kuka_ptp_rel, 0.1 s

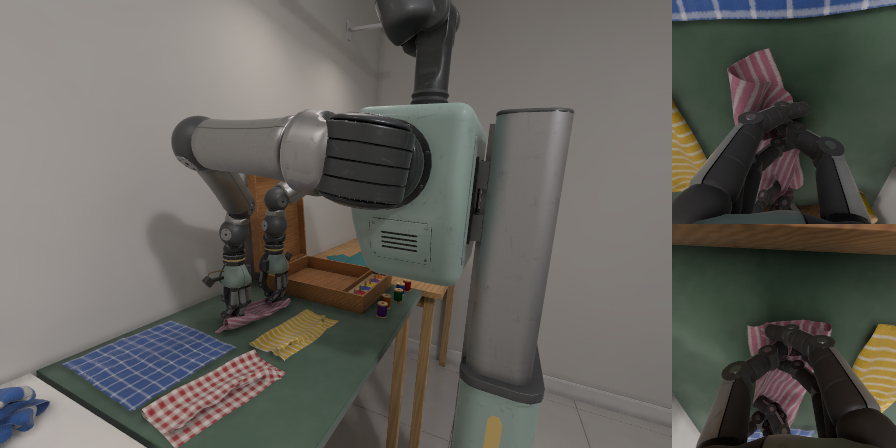R joints 100 27 -125 97 -58 5 -29, 528 -165 28, 0 1 -100, -99 -14 0, 0, tips 0 -4 144, 23 -10 140, 0 11 149, -23 -5 142. L joints 97 -3 -125 74 -57 16 -19, 551 -24 22, -1 0 -100, 99 -16 -1, 0, tips 0 -1 141, 23 16 138, 0 -14 150, -23 13 139. Torso joints 733. Base. Camera -90 622 437, 45 -88 -16, -88 -47 5

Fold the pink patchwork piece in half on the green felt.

L: SET_index({index_x 0.0, index_y -1.0, index_z 0.6})
L: SET_ring({ring_x 0.0, ring_y -0.2, ring_z 1.1})
